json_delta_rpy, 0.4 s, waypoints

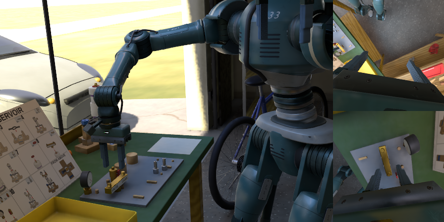R 521 -183 94, 0 1 -100, 63 -77 -1, 43. L 300 292 482, 0 0 -100, 0 100 0, 110. Base. Camera 932 961 579, -45 -85 -26, -88 48 -6

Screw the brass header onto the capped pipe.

{"right": {"position": {"x": 0.9, "y": 9.4, "z": -47.5}, "rotation": {"roll": 0.1, "pitch": -0.2, "yaw": 0.4}}, "left": {"position": {"x": -0.2, "y": -0.2, "z": -0.1}}, "base": {"forward": 0.0, "left": -0.1, "turn_left": 0.0}}
